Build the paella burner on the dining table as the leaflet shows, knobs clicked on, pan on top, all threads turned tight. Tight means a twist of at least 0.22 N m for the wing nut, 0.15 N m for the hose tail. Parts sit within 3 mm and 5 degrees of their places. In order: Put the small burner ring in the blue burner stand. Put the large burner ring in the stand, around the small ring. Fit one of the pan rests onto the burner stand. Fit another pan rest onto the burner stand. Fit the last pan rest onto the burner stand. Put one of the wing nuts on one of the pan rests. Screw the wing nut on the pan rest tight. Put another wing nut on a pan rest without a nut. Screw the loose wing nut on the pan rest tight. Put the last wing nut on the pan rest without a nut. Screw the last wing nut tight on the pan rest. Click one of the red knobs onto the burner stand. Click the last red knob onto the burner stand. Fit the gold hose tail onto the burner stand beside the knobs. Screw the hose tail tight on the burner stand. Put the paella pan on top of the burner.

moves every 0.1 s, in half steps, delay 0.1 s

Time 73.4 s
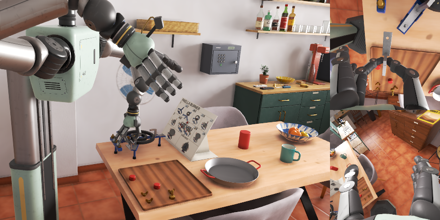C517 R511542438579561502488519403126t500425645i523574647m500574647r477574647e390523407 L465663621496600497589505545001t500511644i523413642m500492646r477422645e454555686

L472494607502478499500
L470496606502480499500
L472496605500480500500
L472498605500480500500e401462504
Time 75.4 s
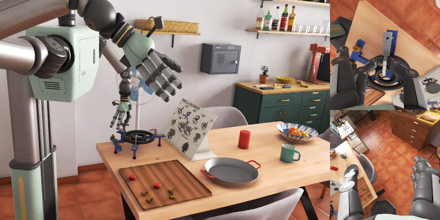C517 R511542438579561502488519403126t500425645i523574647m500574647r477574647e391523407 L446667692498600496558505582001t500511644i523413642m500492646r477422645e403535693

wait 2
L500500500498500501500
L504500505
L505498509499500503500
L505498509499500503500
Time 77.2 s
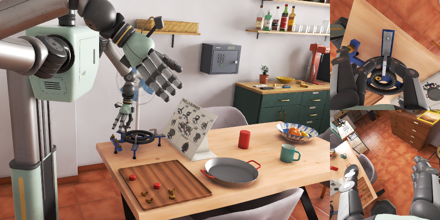C517 R511542438579561502488519403126t500425645i523574647m500574647r477574647e391523407 L449672694495600493557509582001t500511644i523413642m500492646r477422645e411538695

L497506499
L497498499
hold
hold
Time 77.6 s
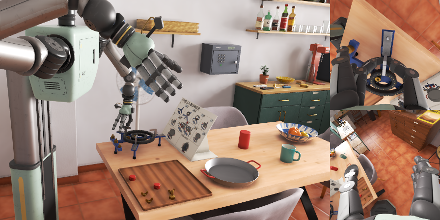C517 R511542437579561502488519403126t500425645i523574647m500574647r477574647e391523407 L449672694495600493557509582001t500510644i523413642m500492646r477422645e411538695

hold
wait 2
Lt500483492m500527484
L499498498t500495498m500509496
Lt500501500m500500501
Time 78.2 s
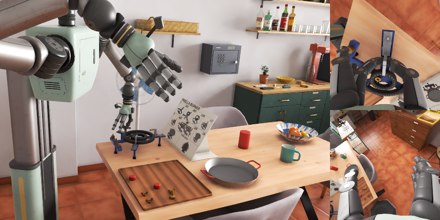C517 R511542438579561502488519403126t500425645i523574647m500574647r477574647e391523407 L449672695495600493557509582001t500511644i523413642m500491646r477422645e411538695

L497498499m500500499
Lt500501500m500500499
L498494501m500500499
L498468501t500503500m500498500
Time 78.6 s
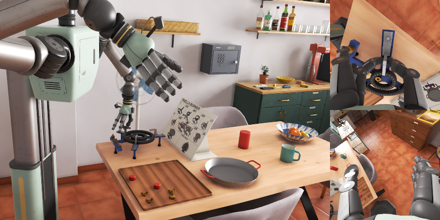C517 R511542438579561502488519403126t500425645i523574647m500574647r477574647e391523407 L449672694495600493557509582006t500513644i523413642m500489647r477422645e411538695

L500442494t500507500i500494496m500493500r500491495
L508444460501490502500t500507500i500489492m500492500r500486492
L518460425501482502500t500504500i500489492m500495500r500486492
L526476406501478502500i500490492r500487492
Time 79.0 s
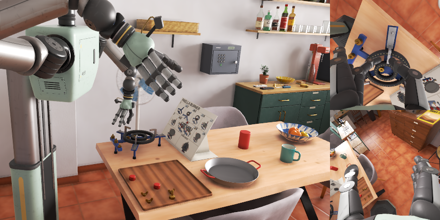C517 R511541438579561502488519403126t500425645i523574647m500574647r477574647e391523407 L450662689494600493553509585018t500518644i523406637m500483647r477412640e405534694

L531486401500478504500r500489492e526518505
L532494400500478504500i500496496r500492493e539526507
L532496398501476504500r500496496
L528498399501476504500i500497498
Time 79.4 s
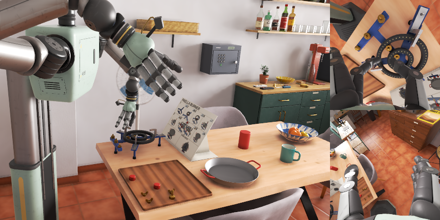C517 R511542438579561502488519403126t500425645i523574647m500574647r477574647e391523407 L458659665493600493535509593019t500519644i523401632m500482647r477402633e413539695

L529500397500476504500i500498498
L528500399500476504500i500497497
L528500399501478502500t500499501m500502500r500495496
L529502401501478502500t500498500i500499499m500505499
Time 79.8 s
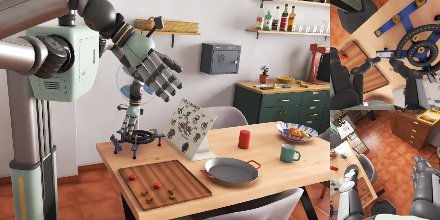C517 R511542438579561502488519403126t500425645i523574647m500574647r477574647e391523407 L464660645491599493520509598019t500519644i523398630m500482647r477402633e427543695

L528504399500476504500t500492497i500503503m500514495r500498498
L529504397500476504500t500498499i500499500m500503499r500497497
L530506399501476504500t500501500m500496501r500497497e611534455
L530506399501476504500t500503502e613532442
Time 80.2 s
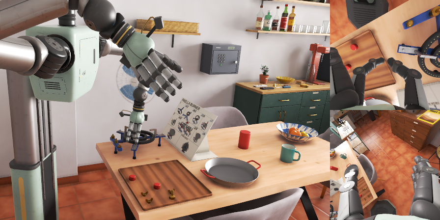C517 R511542438579561502488519403126t500425645i523574647m500574647r477574647e391523407 L471661620490599492501508600009t500515644i523398630m500488645r477401632e455553686

L530508399501476504500e605532434
L530510399501476504500t500501501e596534427
L527512402501478504500i500498498e586534422
L527514402501478504500e577534417
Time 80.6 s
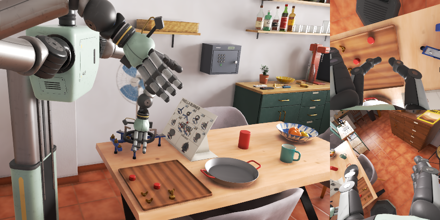C517 R511542437579561502488519403126t500425645i523574647m500574647r477574647e391523407 L477663601489599492485506599016t500518645i523399631m500484646r477400632e472559674

L529516401501476502500r500496496e570530413
L528518404501476502500
L528522404501476504500
L528526406501478504500
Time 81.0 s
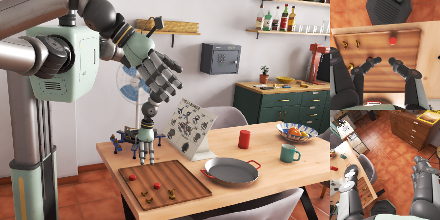C517 R511542437579561502488519403126t500425645i523574647m500574647r477574647e391523407 L484668576487599491466504594016t500518645i523399631m500484646r477400631e490568650

L528532406501478504500
L524542412501478504500
L522548423501478502500
L516554447501480502500e504532437
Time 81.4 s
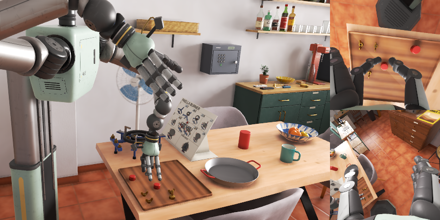C517 R511542437579561502488519403126t500425645i523574647m500574647r477574647e391523407 L490677556486599491451501587016t500518645i523399631m500484646r477400631e495577630

L508550471501486502500
L502532489500492500500
L499510498
hold
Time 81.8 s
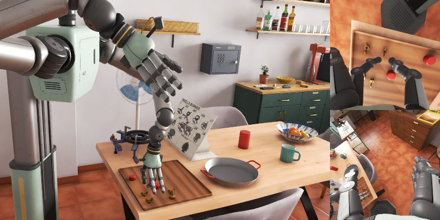C517 R511542437579561502488519403126t500425645i523574647m500574647r477574647e390523407 L491685552485598491445499583016t500518645i523399631m500484646r477400631e495580624

hold
hold
hold
L500498504
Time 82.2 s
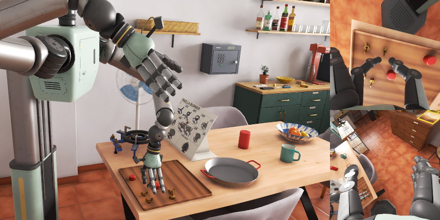C517 R511542437579561502488519403126t500425645i523574647m500574647r477574647e390523407 L492684552486599491445500583016t500518645i523399631m500484646r477400631e495580625

hold
hold
hold
L502510499500516500500
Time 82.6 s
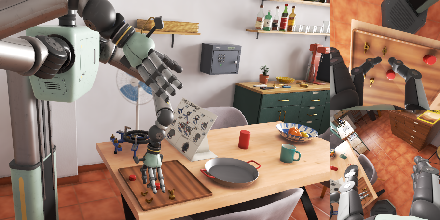C517 R511542437579561502488519403126t500425645i523574647m500574647r477574647e390523407 L492684553486599491445500583016t500518645i523399631m500484646r477400631e495580625

L506524498498530501500
L504532499498526501500
L500534500500516500500
L498530501
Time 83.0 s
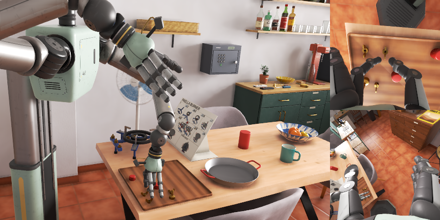C517 R511542437579561502488519403126t500425645i523574647m500574647r477574647e390523407 L493690552484598493459500591016t500518645i523399631m500484646r477400631e495581621

L496524501t500498500i500498498m500501500r500497498
L497516503t500495500m500504500
L499508503t500495500
Lt500495500i500498498m500504500
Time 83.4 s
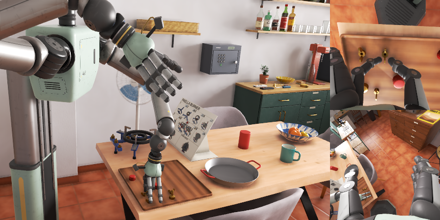C517 R511542437579561502488519403126t500425645i523574647m500574647r477574647e390523407 L492695552484598493461500592011t500515645i523399631m500486646r477398630e494584619

L498498501t500495500m500504500
Lt500495500m500504500
Lt500495500m500504500
Lt500495500m500504500
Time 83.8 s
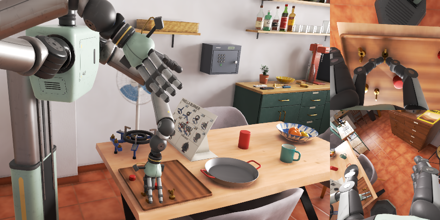C517 R511542437579561502488519403126t500425645i523574647m500574647r477574647e390523407 L492695552484598493461500592001t500510645i523400632m500490647r477398629e494584619

Lt500493497i500498498m500510496r500501501
Lt500480488i500501500m500531481r500505504
Lt500469477i500503503m500545462r500506505
Lt500467474i500505504m500548456r500506505
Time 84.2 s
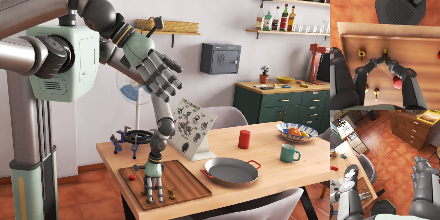C517 R511542437579561502488519403126t500425645i523574647m500574647r477574647e390523407 L493695552484598493461500592000t500507644i523402634m500492646r477400631e494584619

Lt500467475i500505504r500506505
L499496503497500499500t500468476i500505504r500506505
L497478503485500493500t500469477i500505503m500549456r500507505
L497454510476502488500r500507504
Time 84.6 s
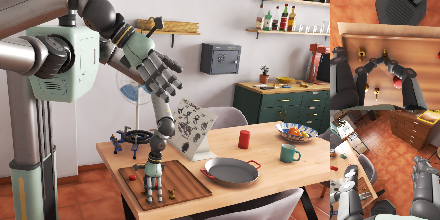C517 R511542437579561502488519403126t500425645i523574647m500574647r477574647e390523407 L493694552485598491461502592000t500505643i523408638m500492646r477407637e494584619

L492436531482510492500i500503502r500504503e498462580
L486432553492518497500i500506503r500505503e503452565
L480444572500522500500e497454565
L478458588502524499500i500504502r500501501e487460571
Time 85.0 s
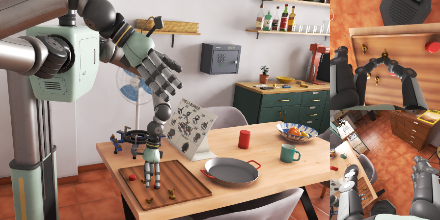C517 R511542438579561502488519403126t500425645i523574647m500574647r477574647e390523407 L491681560488598482470514594000t500505643i523414642m500492646r477414642e493577636

L474470595502524499500i500505502r500501501e477462575
L472478601503522501500e470466573
L474482600503522501500i500505502r500498498e465468571
L474486600500524500500e460468569
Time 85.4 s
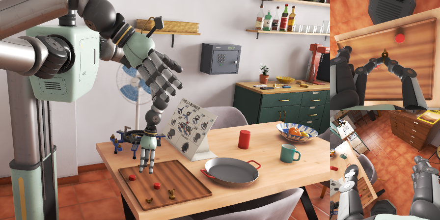C517 R511542437579561502488519403126t500425645i523574647m500574647r477574647e390523407 L486675580486598485486513598000t500505643i523420644m500492646r477415642e488568653

L476490599500524500500
L475490597501522502500
L473492602503522501500
L474494600503524501500
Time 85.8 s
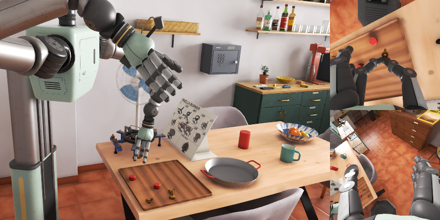C517 R511542437579561502488519403126t500425645i523574647m500574647r477574647e390523407 L480672602483598488504513599000t500505643i523422645m500492646r477416643e478561668

L476498599501524502500
L475498597500522500500
L474500600501522502500
L474502594501522502500e448478533
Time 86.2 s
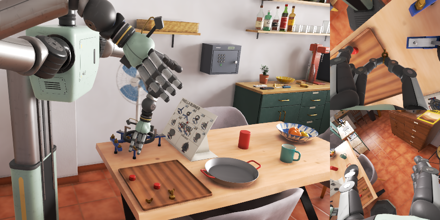C517 R511542438579561502488519403126t500425645i523574647m500574647r477574647e391523407 L475672624480598491521513597000t500505643i523422645m500492646r477417643e464556681

L479506579501518502500e460482524
L485508561500514500500t500469478m500549455e472488515
L491506531500508500500e484496508
hold
